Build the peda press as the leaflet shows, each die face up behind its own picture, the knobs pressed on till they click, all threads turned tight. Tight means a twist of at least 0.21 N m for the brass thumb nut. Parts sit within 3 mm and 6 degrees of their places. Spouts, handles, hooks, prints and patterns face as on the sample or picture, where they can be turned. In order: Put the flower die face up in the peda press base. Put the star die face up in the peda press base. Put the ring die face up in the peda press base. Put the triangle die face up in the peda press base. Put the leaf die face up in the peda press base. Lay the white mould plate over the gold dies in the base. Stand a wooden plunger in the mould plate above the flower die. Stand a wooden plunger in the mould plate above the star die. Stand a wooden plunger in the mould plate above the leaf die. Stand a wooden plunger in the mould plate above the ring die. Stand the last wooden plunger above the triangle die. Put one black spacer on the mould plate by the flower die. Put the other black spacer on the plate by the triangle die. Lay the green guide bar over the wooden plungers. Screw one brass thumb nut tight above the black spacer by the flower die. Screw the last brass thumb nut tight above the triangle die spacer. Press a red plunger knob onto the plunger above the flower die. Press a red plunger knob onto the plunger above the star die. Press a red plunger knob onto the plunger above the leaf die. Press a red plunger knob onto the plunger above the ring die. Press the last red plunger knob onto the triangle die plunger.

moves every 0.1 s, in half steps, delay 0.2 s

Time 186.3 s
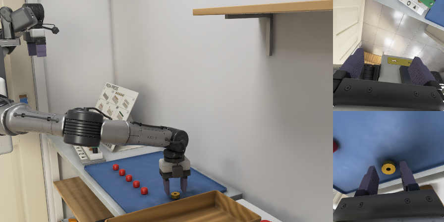C512 R506641570500600500597500524046e443570524 L363532691500600500560500420094e310517745

R500510502
R500504500
hold
hold
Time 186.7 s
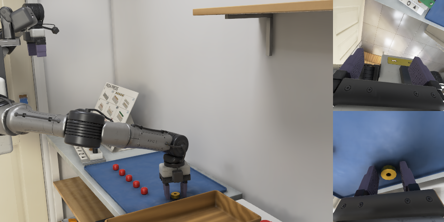C512 R506644570500600500597500524046e444570524 L363532691500600500560500420094e310517745

R500500500500500500460
R500500500500500500460
R500500500500500500460
R500500500500500500460
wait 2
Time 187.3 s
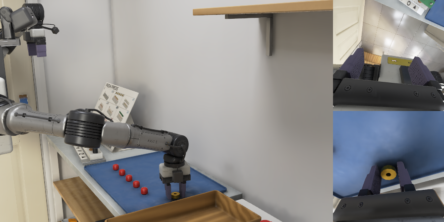C512 R506644570500600500597500524029e444570524 L363532691500600500560500420094e310517745

R500498500
R498488502
R493476508500498500500
R480464525500494500500
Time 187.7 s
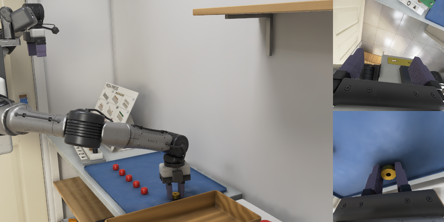C512 R506643570500600500597500524028e444570524 L363532691500600500560500420094e310517745

R465456544500490500500e494486494
R449456562500484500500e498484498
R439460572500480500500e502482504
R432466577500480500500
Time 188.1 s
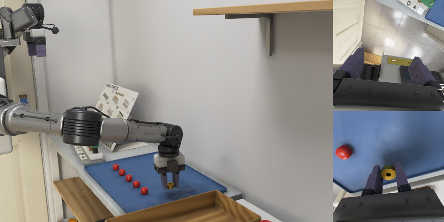C512 R499635578500600500595500531028e443568522 L363532691500600500560500420094e310517745

R432468579500480502500
R432470581500478502500
R432474581502478502500
R432476581502478500500e519482536
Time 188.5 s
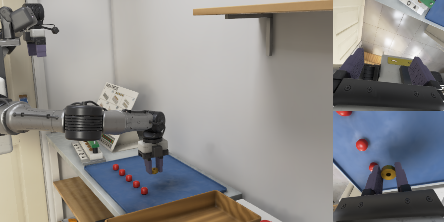C512 R484628595500600499589500545028e444565526 L363532691500600500560500420094e310517745

R430478579500480500500e523476546
R430478581500480500500e524476552
R430480581500478502500e526482560
R432480581500478502500e525478566
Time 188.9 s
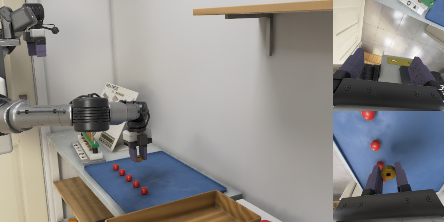C512 R469623612501600500581500558028e449560535 L363532691500600500560500420094e310517745

R430482581500478500500e523474568
R430482581502478500500
R432484581502478500500
R430486581500480502500
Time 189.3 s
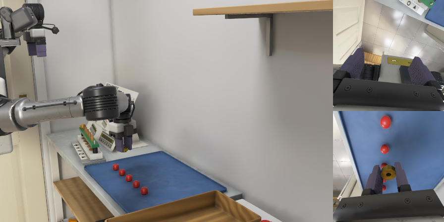C512 R455619629501600500571500571028e454556549 L363532691500600500560500420094e310518745

R430486583500480502500e513478593
R430488583500478500500e509480597
R430488581500478500500e503480598
R432492579500478500500e497486598
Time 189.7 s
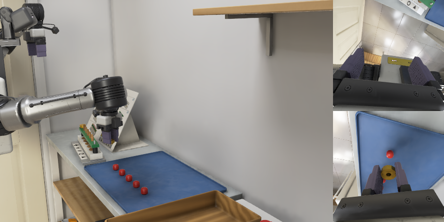C512 R440616647500600500559500581028e457552569 L363532691500600500560500420094e310517745

R436494576502480500500e493492592
R445500564502484500500e490496581
R456502551500486500500e491498564
R472506532e493502544
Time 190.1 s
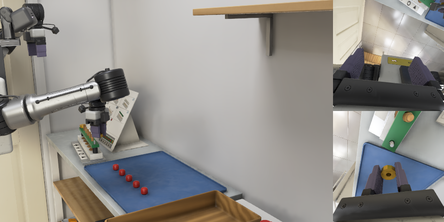C512 R426615663500600500547500589028e456549589 L363532691500600500560500420094e310517745

R485508517500496502500e496504524
R496506506
R500504502
hold
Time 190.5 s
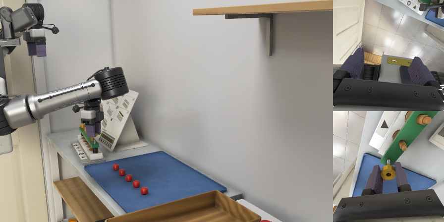C512 R422616667500600500543500590028e455550595 L363532691500600500560500420094e310517745

R500500500
hold
R500508498
R500518498
R498520500
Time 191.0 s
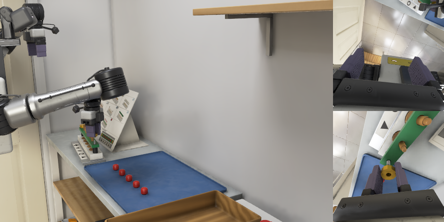C512 R422617667500600500543500590028e455550595 L363532691500600500560500420094e310517745

R500516502
R500514500
R500512500
R500512500
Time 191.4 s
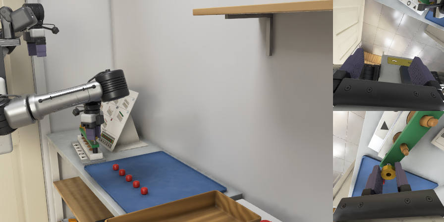C512 R422621667500600500543500590028e455553596 L363532691500600500560500420094e310517745

R500510500500506498500
R500506500500542498500
R500502500500584500500e498492502
R500502500502604500500
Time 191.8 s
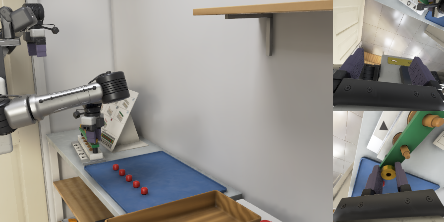C512 R422623667500600500547500588028e455554596 L363532691500600500560500420094e310517745

R500502500500606500500
R500502500500606500500e498490502
R500502500502608500500
R500502500500608500500
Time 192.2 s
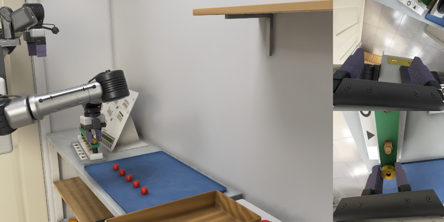C512 R422623667500600500594500533028e455552597 L363532691500600500560500420094e310517745

R500502500500608500500e496490506
R500502500500606500500
R500502500500608500500
R500502500500608500500e496488504
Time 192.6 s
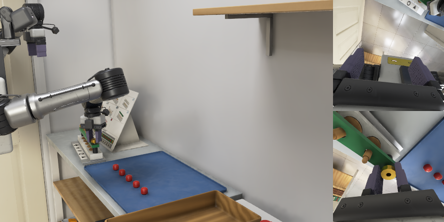C512 R422623667500600500590500457028e454550597 L363532691500600500560500420094e310517745

R500502500500608500500
R500502500500608500500
R500502500500606500500e496488504
R500502500500606500500
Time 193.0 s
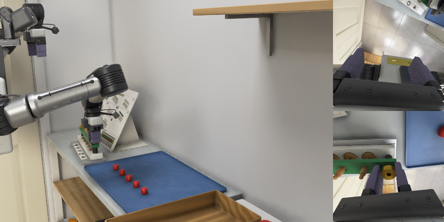C512 R422623667500600500533500406028e453548598 L363532691500600500560500420094e310517745

R500502500500608500500
R498502500500608500500e496486504
R498502500500600500500
R500502500500564500500
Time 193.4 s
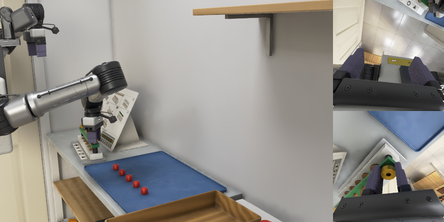C512 R422623667500600500456500410028e452545598 L363532691500600500560500420094e310517745

hold
hold
hold
R500502500500500500510
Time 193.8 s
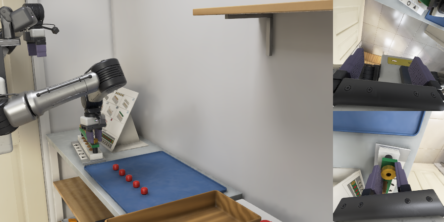C512 R422623667500600500426500433028e452544599 L363532691500600500560500420094e310517745

R500502500500500500508
hold
hold
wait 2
R500500502500474500500
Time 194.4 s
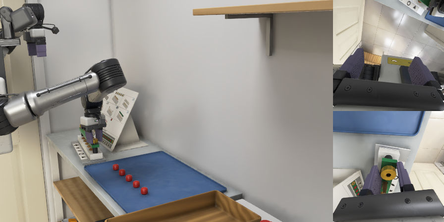C512 R422623667500600500426500433036e452544599 L363532691500600500560500420094e310517745

R500500500500430500500e502506498
R500500500500398500500
R500498500500388500500
R500500500500386500500e504512496
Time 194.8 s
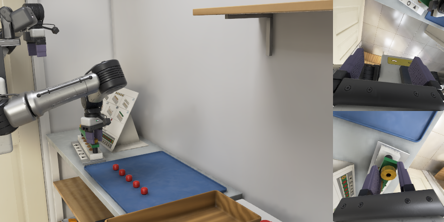C512 R422623667500600500461500408036e453545598 L363532691500600500560500420094e310517745

R500500500500386500500
R500500500500386500500
R500500500500386500500e504510496
R500500500500386500500
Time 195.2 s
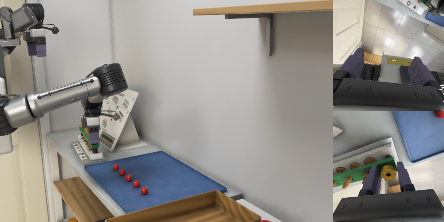C512 R422623667500600500542500409036e454549597 L363532691500600500560500420094e310517745

R500500502500386500500
R500500500500386500500e502510498
R500500500500386500500
R500500500500386500500e502506498
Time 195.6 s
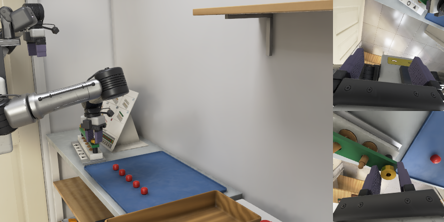C512 R422623667500600500595500470036e454551597 L363532691500600500560500420094e310517745

R500500500500386500500
R500500500500386500500
R500500500500386500500e502506496
R500500500500388500500
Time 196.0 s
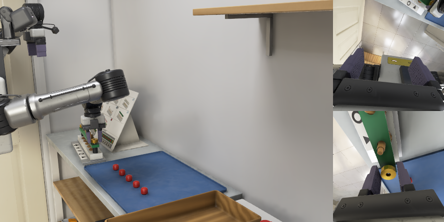C512 R422623667500600500586500551036e455553596 L363532691500600500560500420094e310517745

R500500500500388500500
R500500500500386500500e502508498
R500500500500386500500
R500500502500386500500e500502502
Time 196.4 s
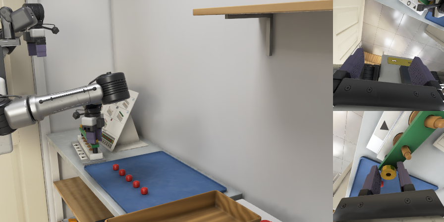C512 R422623667500600500521500598036e455555596 L363532691500600500560500420094e310517745

R500500502500386500500
R500498500500386500500
R500500500500386500500e502504496
R500500500500386500500
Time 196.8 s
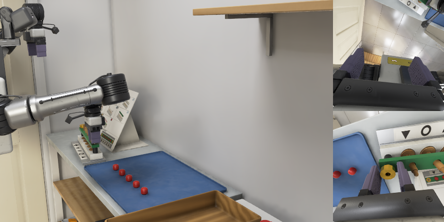C512 R422623667500600500441500581036e456556596 L363532691500600500560500420094e310517745

R500500500500386500500
R500500500500386500500e502506496
R498500500500386500500
R498500500500412500500
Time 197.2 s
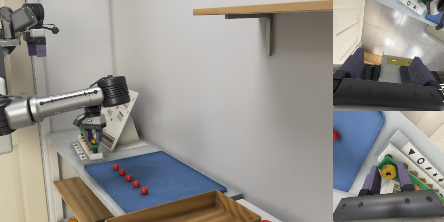C512 R422623667500600500401500511036e456557596 L363532691500600500560500420094e310517745

R500500500500456500500
hold
hold
hold
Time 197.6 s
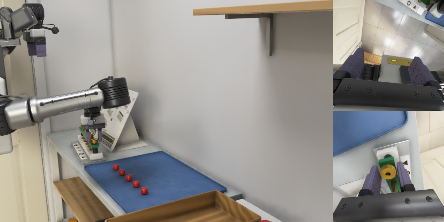C512 R422623667500600500405500470036e456558596 L363532691500600500560500420094e310517745

R500500500500500500464
hold
hold
hold
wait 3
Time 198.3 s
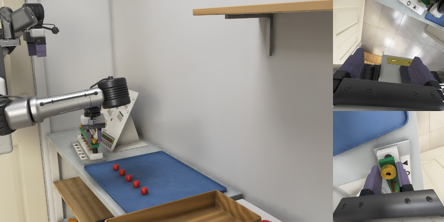C512 R422623667500600500404500470030e456558596 L363532691500600500560500420094e310517745

hold
R500500500500526500500e500492498
R500500500500570500500
R500500500500600500500
R500500500502612500500e498494502
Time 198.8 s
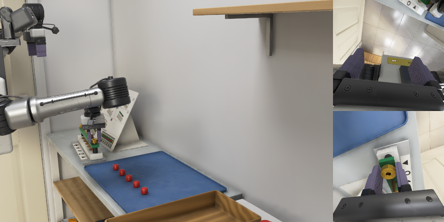C512 R422623667500600500401500484029e456557596 L363532691500600500560500420094e310517745

R500500500502614500500
R498500500500614500500e498490502
R498500500500612500500
R498500500500612500500
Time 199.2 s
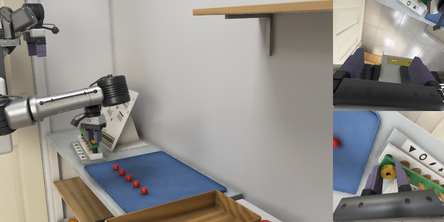C512 R422623667500600500421500561029e456556596 L363532691500600500560500420094e310517745

R498500502500614500500e498490504
R498500502500614500500
R498500502500614500500
R498500502502614500500e498492502
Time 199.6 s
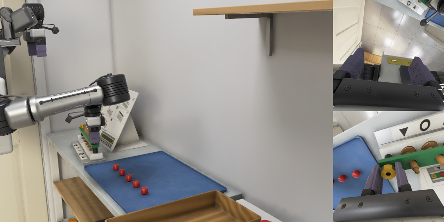C512 R422623667500600500491500600029e455555596 L363532691500600500560500420094e310517745

R498500502502614500500
R498500502500614500500e498490502
R498500502500612500500
R498500504502614500500e496488506
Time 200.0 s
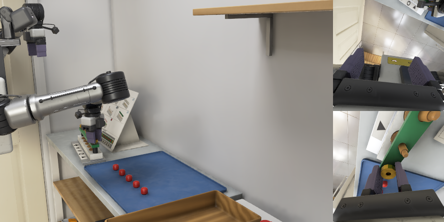C512 R422623667500600500568500574029e455553596 L363532691500600500560500420094e310517745

R498500504502614500500
R500500504502614500500
R500500504502612500500e496488504
R500500504502614500500
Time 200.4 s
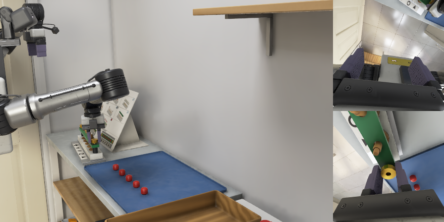C512 R422623667500600500600500500029e455551597 L363532691500600500560500420094e310517745

R500500504500614500500
R500500504500614500500e496488506
R500500502502614498500
R500500502500614498500
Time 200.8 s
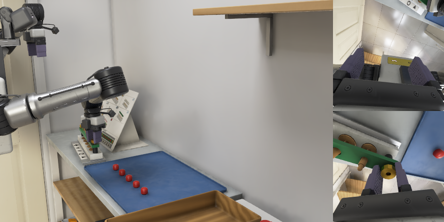C512 R422623667500600500567500426029e454549597 L363532691500600500560500420094e310517745

R500500502500614500500e493486508
R500500502500612500500
R500500502500612500500
R500500502500614500500e496486504
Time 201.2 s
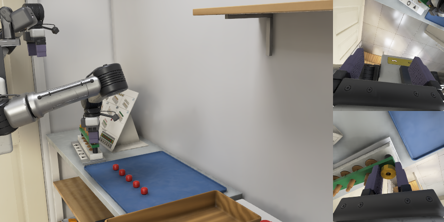C512 R422623667500600500490500400029e453546598 L363532691500600500560500420094e310517745

R500500502500590500500
R500500502500544500500
R500500500500512500500
hold
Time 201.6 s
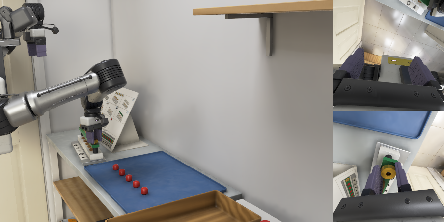C512 R422623667500600500428500430029e452544599 L363532691500600500560500420094e310517745

hold
R500500500500500500510
R500500500500500500507
hold
hold
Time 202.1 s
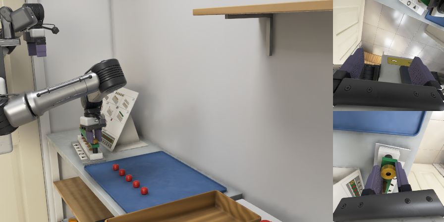C512 R422623667500600500427500431029e452544599 L363532691500600500560500420094e310517745

R500500500500474500500
R500500500500430500500e502506498
R500500500500400500500
R500500500500388500500
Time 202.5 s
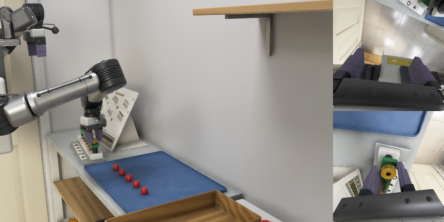C512 R422623667500600500437500422036e452545599 L363532691500600500560500420094e310517745

R500502500500386500500e504514496
R500500500500386500500
R500500500500388500500
R500500500500386500500e504510496
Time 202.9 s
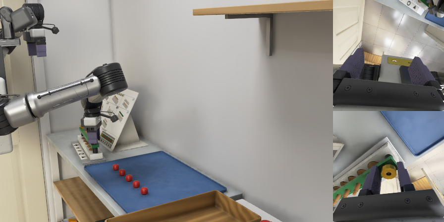C512 R422623667500600500513500401036e453548598 L363532691500600500560500420094e310518745

R500500500500386500500
R500500500500386500500
R500502500500386500500e502508498
R500500500500388500500
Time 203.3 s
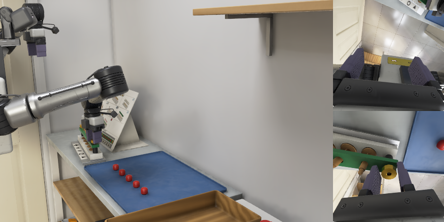C512 R422623667500600500582500443036e454551597 L363532691500600500560500420094e310517745

R500500500500388498500
R500500500500386500500e502508498
R500500500500386500500
R502500500500386500500
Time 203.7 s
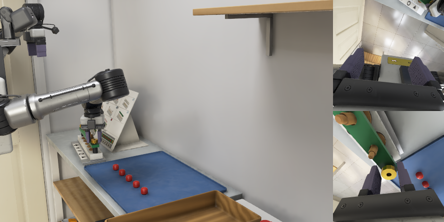C512 R422623667500600500597500522036e455552597 L363532691500600500560500420094e310517745

R500500500500388500500e502508498
R500500500500388500500
R500500500500386498500e500504502
R500500500500386498500
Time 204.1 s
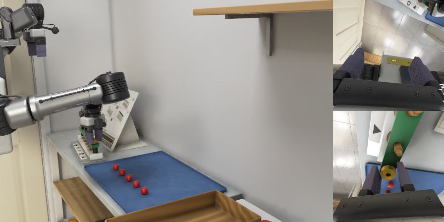C512 R422623667500600500549500587036e455554596 L363532691500600500560500420094e310517745

R500500500500386500500
R500500500500386500500e502506496
R500500500500386500500
R500500500500386500500
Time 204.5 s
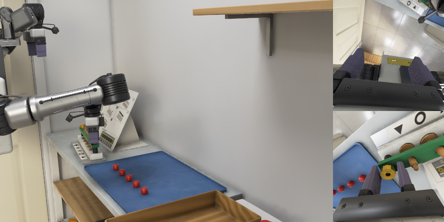C512 R422623667500600500468500595036e456556596 L363532691500600500560500420094e310517745

R500500500500388500500e500506502
R500500500500388500500
R500500500500386500500e500502500
R500500500500386500500
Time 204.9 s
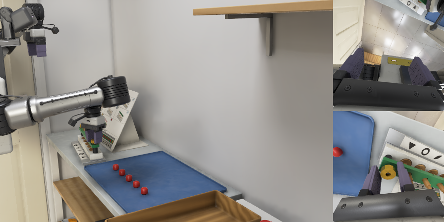C512 R422623667500600500409500541036e456557596 L363532691500600500560500420094e310517745

R500500500500412500500
R500500500500456500500
R500500500
hold
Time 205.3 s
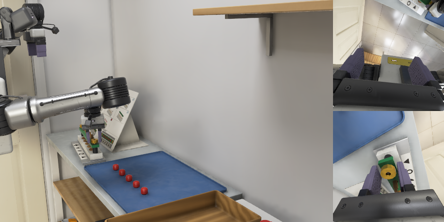C512 R422623667500600500404500472036e456559595 L363532691500600500560500420094e310518745

hold
R500500500500500500464
hold
hold
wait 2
